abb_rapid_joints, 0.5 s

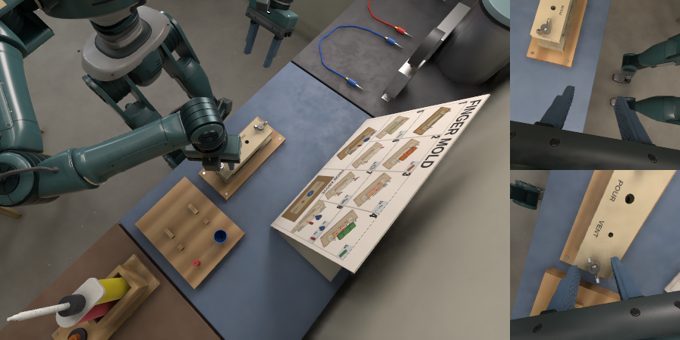R joints 68 37 -74 99 -106 95 -64, 463 -155 89, -1 1 -100, 84 54 0, 44. L joints 81 58 -87 120 -79 64 -37, 376 121 149, -5 -50 -87, -100 10 0, 56. Torso joints 452. Base. Camera 674 -281 672, -22 26 -94, 80 59 -2
T_ROB_R: MoveAbsJ [68.4,37.5,-74.0,98.8,-105.6,94.6,-64.2], vmax, fine, tool0;
T_ROB_R: g_MoveTo 44.0;
T_ROB_L: MoveAbsJ [80.7,57.8,-86.6,120.4,-78.9,64.1,-37.3], vmax, fine, tool0;
T_ROB_L: g_MoveTo 56.4;
Set_torso [452.1];
Set_base [0.0,0.0,0.0];

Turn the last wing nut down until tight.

T_ROB_R: MoveAbsJ [68.4,37.4,-74.0,98.7,-105.6,94.6,-64.2], vmax, fine, tool0;
T_ROB_R: g_MoveTo 7.0;
Set_base [0.0,-0.1,0.0];
